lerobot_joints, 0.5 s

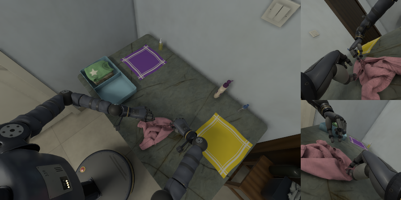R joints 65 21 -64 36 124 -69 -78, 662 -105 37, -6 41 -91, 26 89 38, 0, tips 15 39 124, 16 53 126, 6 45 63, -10 43 56, -22 42 51. L joints 46 37 -66 104 19 -21 38, 579 1 77, 43 -44 -79, -55 56 -62, 17, tips 15 -25 125, 15 -69 125, 6 -43 74, -10 -40 66, -21 -39 60. Torso joints 603. Base. Camera 422 -203 876, 27 34 -90, 76 -65 -2
{"right_j1.pos": 65.3, "right_j2.pos": 20.9, "right_j3.pos": -63.6, "right_j4.pos": 35.9, "right_j5.pos": 124.4, "right_j6.pos": -69.4, "right_j7.pos": -78.0, "right_grip.pos": 0, "right_thumb_x.pos": 15.5, "right_thumb_y.pos": 38.6, "right_thumb_z.pos": 124.4, "right_index_x.pos": 16.4, "right_index_y.pos": 52.6, "right_index_z.pos": 125.9, "right_middle_x.pos": 6.3, "right_middle_y.pos": 44.8, "right_middle_z.pos": 63.0, "right_ring_x.pos": -9.9, "right_ring_y.pos": 42.6, "right_ring_z.pos": 55.7, "right_little_x.pos": -21.9, "right_little_y.pos": 41.8, "right_little_z.pos": 51.0, "left_j1.pos": 45.7, "left_j2.pos": 37.4, "left_j3.pos": -66.4, "left_j4.pos": 103.7, "left_j5.pos": 18.7, "left_j6.pos": -21.2, "left_j7.pos": 38.4, "left_grip.pos": 17, "left_thumb_x.pos": 14.8, "left_thumb_y.pos": -24.7, "left_thumb_z.pos": 124.7, "left_index_x.pos": 15.3, "left_index_y.pos": -69.1, "left_index_z.pos": 125.4, "left_middle_x.pos": 6.5, "left_middle_y.pos": -43.5, "left_middle_z.pos": 74.5, "left_ring_x.pos": -10.0, "left_ring_y.pos": -40.4, "left_ring_z.pos": 66.4, "left_little_x.pos": -21.4, "left_little_y.pos": -39.2, "left_little_z.pos": 60.1, "t1.pos": 602.9, "forward.pos": 0.0, "left.pos": 0.0, "turn_left.pos": 0.0}

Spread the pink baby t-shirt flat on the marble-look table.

{"right_j1.pos": 65.3, "right_j2.pos": 20.9, "right_j3.pos": -63.6, "right_j4.pos": 35.9, "right_j5.pos": 124.4, "right_j6.pos": -69.4, "right_j7.pos": -78.0, "right_grip.pos": 0, "right_thumb_x.pos": 21.0, "right_thumb_y.pos": 80.6, "right_thumb_z.pos": 99.3, "right_index_x.pos": 26.6, "right_index_y.pos": 9.1, "right_index_z.pos": 96.5, "right_middle_x.pos": 6.3, "right_middle_y.pos": 44.1, "right_middle_z.pos": 63.5, "right_ring_x.pos": -10.1, "right_ring_y.pos": 42.1, "right_ring_z.pos": 55.8, "right_little_x.pos": -21.5, "right_little_y.pos": 41.8, "right_little_z.pos": 51.0, "left_j1.pos": 44.8, "left_j2.pos": 36.0, "left_j3.pos": -66.3, "left_j4.pos": 101.8, "left_j5.pos": 17.8, "left_j6.pos": -20.3, "left_j7.pos": 38.1, "left_grip.pos": 17, "left_thumb_x.pos": 14.9, "left_thumb_y.pos": -24.4, "left_thumb_z.pos": 124.8, "left_index_x.pos": 15.4, "left_index_y.pos": -69.2, "left_index_z.pos": 126.0, "left_middle_x.pos": 6.4, "left_middle_y.pos": -43.4, "left_middle_z.pos": 74.6, "left_ring_x.pos": -10.0, "left_ring_y.pos": -40.5, "left_ring_z.pos": 66.5, "left_little_x.pos": -21.2, "left_little_y.pos": -39.2, "left_little_z.pos": 60.2, "t1.pos": 602.9, "forward.pos": -0.1, "left.pos": 0.0, "turn_left.pos": 0.0}
